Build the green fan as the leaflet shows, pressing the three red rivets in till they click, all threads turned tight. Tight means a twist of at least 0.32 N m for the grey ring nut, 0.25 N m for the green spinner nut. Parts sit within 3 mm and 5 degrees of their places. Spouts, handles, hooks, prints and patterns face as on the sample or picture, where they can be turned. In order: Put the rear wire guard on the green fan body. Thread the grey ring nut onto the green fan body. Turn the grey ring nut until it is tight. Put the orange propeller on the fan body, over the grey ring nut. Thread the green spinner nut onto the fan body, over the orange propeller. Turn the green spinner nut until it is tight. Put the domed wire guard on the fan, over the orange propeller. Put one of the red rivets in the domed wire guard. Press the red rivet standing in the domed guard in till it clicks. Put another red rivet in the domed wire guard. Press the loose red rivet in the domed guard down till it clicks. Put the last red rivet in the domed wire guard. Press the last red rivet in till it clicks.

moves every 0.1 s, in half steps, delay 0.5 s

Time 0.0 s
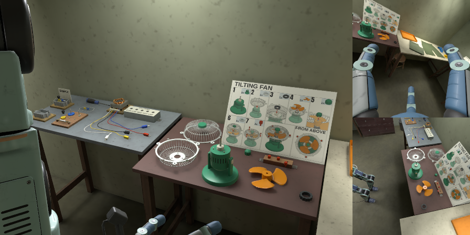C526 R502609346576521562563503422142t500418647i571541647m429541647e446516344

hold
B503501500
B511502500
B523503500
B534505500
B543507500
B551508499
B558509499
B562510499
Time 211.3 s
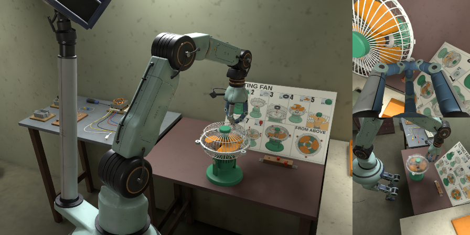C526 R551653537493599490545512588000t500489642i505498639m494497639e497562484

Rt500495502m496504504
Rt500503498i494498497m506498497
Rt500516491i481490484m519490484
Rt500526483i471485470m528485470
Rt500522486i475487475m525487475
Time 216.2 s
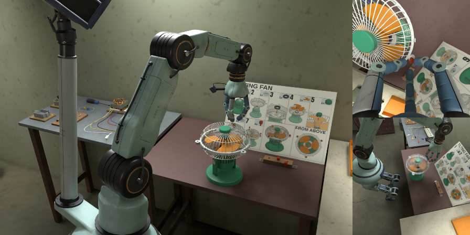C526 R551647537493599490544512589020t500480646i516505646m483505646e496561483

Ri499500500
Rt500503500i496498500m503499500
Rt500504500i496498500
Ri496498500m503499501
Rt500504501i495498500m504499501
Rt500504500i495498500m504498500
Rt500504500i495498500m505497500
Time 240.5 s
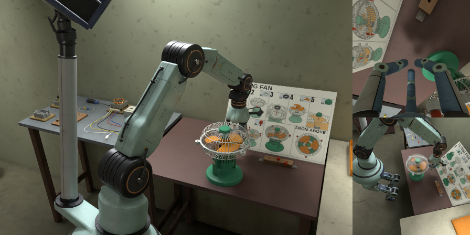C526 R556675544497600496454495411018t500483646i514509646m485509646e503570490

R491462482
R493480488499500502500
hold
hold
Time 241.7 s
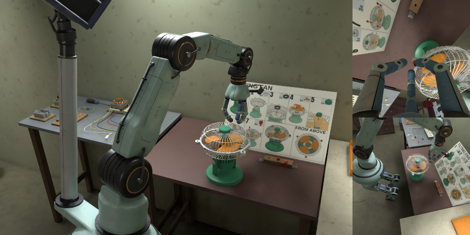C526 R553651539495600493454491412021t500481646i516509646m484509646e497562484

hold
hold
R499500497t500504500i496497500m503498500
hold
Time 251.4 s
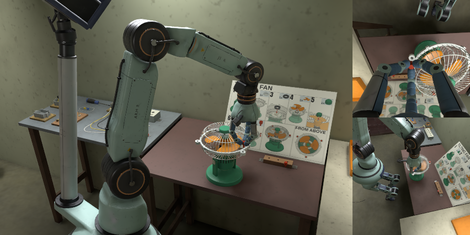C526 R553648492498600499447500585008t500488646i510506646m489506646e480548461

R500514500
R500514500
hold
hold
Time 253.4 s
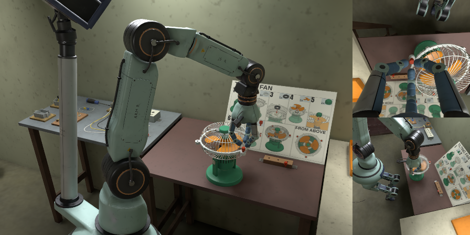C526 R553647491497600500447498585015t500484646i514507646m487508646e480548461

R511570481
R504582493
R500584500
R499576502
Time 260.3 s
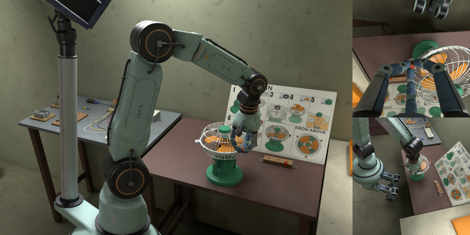C526 R553654492494600505447492585008t500490647i513506646m490505646e484549462

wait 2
R501498498t500507496i491494495m510495494
R502500496t500503499i496497498m504498498
R502498496t500499500i500501500m499500500
R503498495t500497500i502501500m498501500
R502494496t500495500i504502500m496502500
R501486498t500492500i506503499m494503499
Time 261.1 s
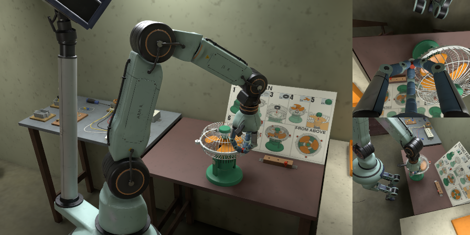C526 R553654492494600505447492585008t500490647i513506646m490505646e484549462

R498474499m495503500
R498468499i500501500m497502500
R498478499
hold
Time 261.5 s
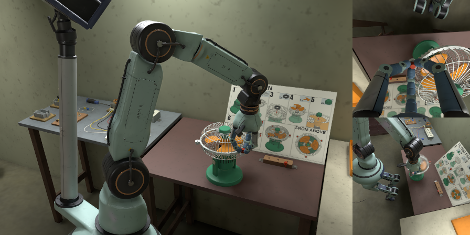C526 R553654491494600505447492585011t500489647i515508647m488506647e484549462

hold
hold
R507472504503502495500
R518446509505506489500
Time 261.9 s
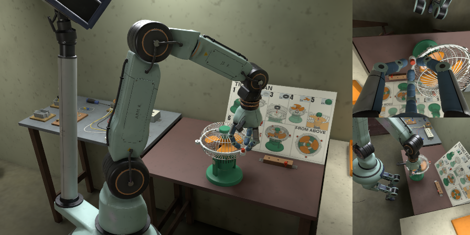C526 R553649491494600505447492584024t500482647i519510646m483509646e482548461

R540452522510518480500
R569472536515532474500
R582504542520542472500
R586530542523548471500
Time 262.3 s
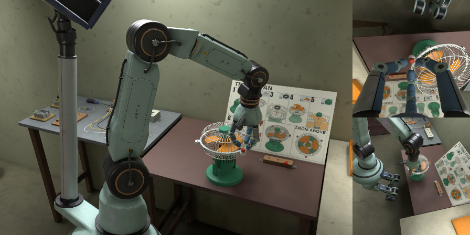C526 R553648491494600505447492584022t500481647i517509646m483509646e481548461

R582552542521550479500
R579566543520550490500
R574576545514548503500
R569582545508550515500
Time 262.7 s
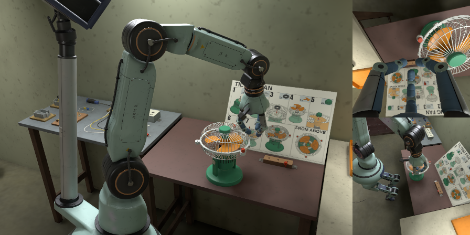C526 R565639497512598514462492592022t500481647i517509646m483509646e479547460

R564586547500550527500
R558586546494548535500
R548582543490542535500
R541576540487534531500
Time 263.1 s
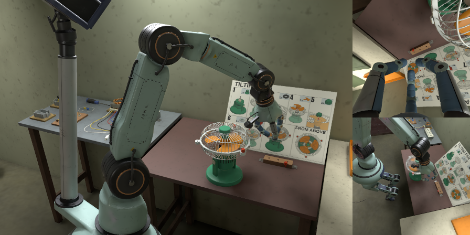C526 R583651507529594519497481598022t500481647i517509646m483509646e489551464

R533562534489522522500
R523548527494512513500
R511524514497504505500
R505506504
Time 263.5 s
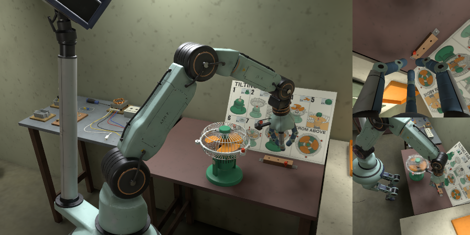C526 R596670517513599508536488592022t500481647i517509646m483509646e512568476

hold
R500500500
R498504499
R498522495
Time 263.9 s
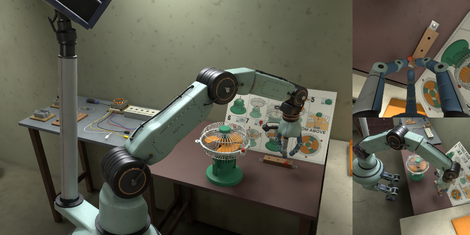C526 R601683523498600499550502586022t500481647i517509646m483509646e528590484

R498538490
R499542493
R499532497
R500516500
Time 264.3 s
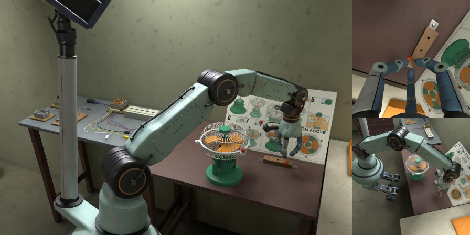C526 R601683523498600499550502586022t500481647i517509646m483509646e529592485

hold
hold
R502500501t500505500i496498500m504498500
R504500502
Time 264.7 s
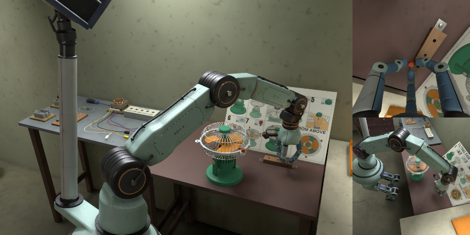C526 R601690522498600499550502587022t500481647i517509646m483509646e530594485

Rt500505500i496498500m504498500
Rt500505500i496498500m504498500
Rt500505500i496498500m504498500
R500498500t500505500i496498500m504498500
R500490500t500501499i498499499m502499499
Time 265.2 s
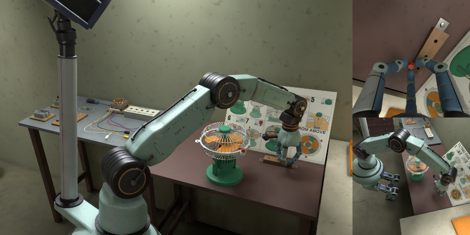C526 R601692522498600499550502587019t500483647i516509647m485509646e530594485

R500478500t500504497i494497496m506496496
R496460500t500507496i491495494m509494494
R488442501500502500500i492495495m509495495
R471418499500508500500m508496496
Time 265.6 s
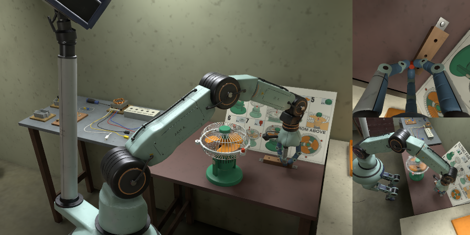C526 R601692522498600499550502587010t500488647i512507647m488507647e530595485

R454400498500516500500
R439394497500526500500
R431400495500532500500
R422402495499536502500
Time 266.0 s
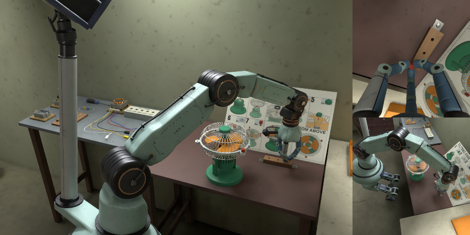C526 R601685522498600499550501586008t500489646i511506646m489506646e529592485

R413408496499538502500
R407418495499538502500
R399424493499538502500
R393432492499538502500
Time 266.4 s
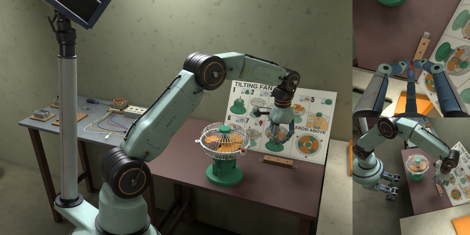C526 R590664521499600500563501578008t500489646i511506646m489506646e519577482

R388442492499538502500
R385456490499538502500
R381470489499538502500
R379490488501538503500
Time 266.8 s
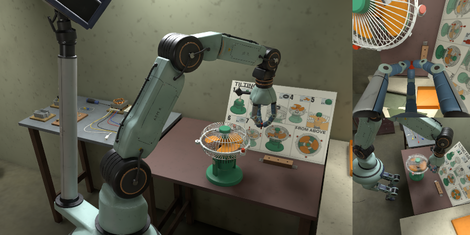C526 R571644520499600499582501557008t500489646i511506646m489506646e502561476

R380510486501536503500
R392536485499528502500
R405558485499522502500
R432564489501512503500
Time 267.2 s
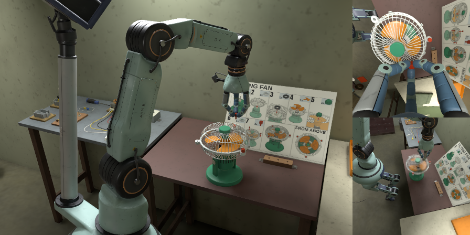C526 R546632518499600499595501531008t500489646i511506646m489506646e482549466

R461554492501504503500
R484530497
R496510498i494495497m509496496
hold
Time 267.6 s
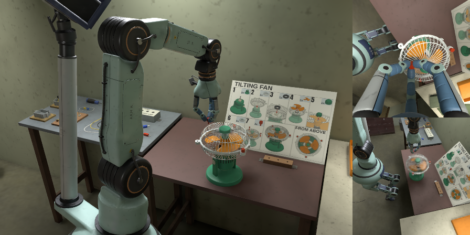C526 R524634515500600499600500509008t500489646i511506646m489506646e467544453

R500500500
R499502502t500508496i491494495m510495494
R498516504t500512493i485491491m515491490
R498530504t500513493i483490490m517490489
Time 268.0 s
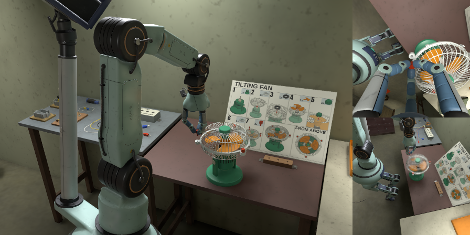C526 R513645513499600499600501503008t500489646i511506646m489506646e466544450

R499528502t500513493
R501520503
R500514500
R500512500i484491490
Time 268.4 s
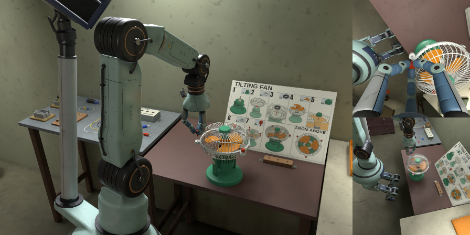C526 R513646513499600499600501504008t500489646i511506646m489506646e466544450

R500514500
R500516500
R500514500499500502500
hold
